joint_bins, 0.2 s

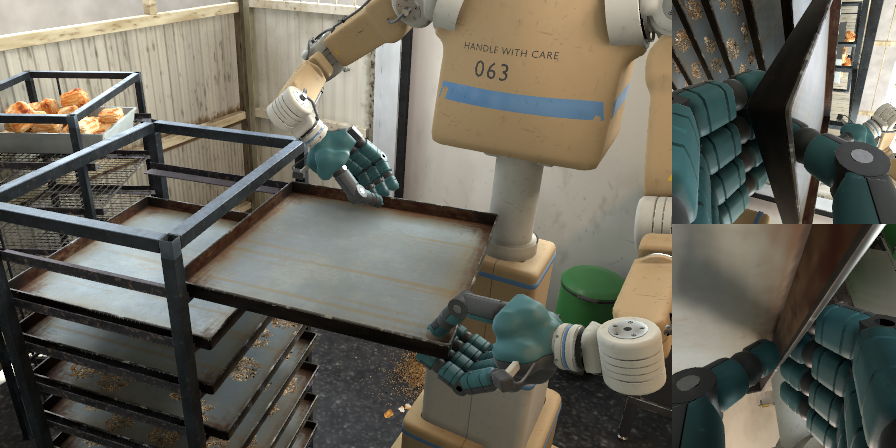R joints -28 58 127 -85 92 6, 130 -277 1059, -36 59 -72, -92 -33 19, 0, tips 0 -17 179, 43 8 182, 14 8 182, -14 8 182, -43 8 182. L joints 24 12 65 85 -94 87, 502 45 1046, -11 -95 -30, -4 -29 95, 0, tips 0 2 177, 43 -21 183, 14 -21 183, -14 -21 183, -43 -21 183. Torso joints 723. Camera 1223 301 1594, -76 -47 -44, -53 85 0

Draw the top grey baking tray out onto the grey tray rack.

128 131 133 130 125 133 0 128 128 128 128 128 128 128 128 128 128 128 128 128 128 128 130 130 116 141 127 113 0 128 128 128 128 128 128 128 128 128 128 128 128 128 128 128 128
